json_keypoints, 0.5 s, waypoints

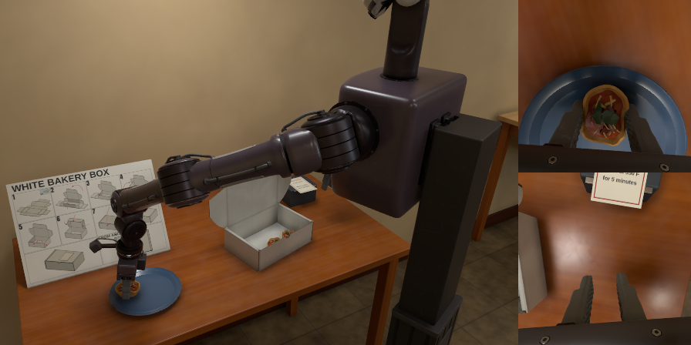R 380 -296 151, 22 -3 -97, -10 -99 0, 25. L 566 410 26, 9 11 -99, 75 -66 0, 44. Base. Camera -337 901 876, 59 -68 -44, -75 -66 2
{"right": {"points": [353.7, -292.7, 268.4, 382.7, -273.3, 151.3, 378.1, -318.3, 151.5]}, "left": {"points": [555.0, 396.5, 144.4, 590.2, 388.7, 25.5, 541.8, 430.7, 25.8]}, "base": [0.0, 0.0, 0.000]}

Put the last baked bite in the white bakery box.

{"right": {"points": [353.1, -292.6, 268.4, 382.5, -273.6, 151.4, 377.9, -318.6, 151.7]}, "left": {"points": [554.7, 396.5, 164.4, 590.0, 388.8, 45.6, 541.9, 430.7, 45.7]}, "base": [0.0, 0.2, 0.000]}
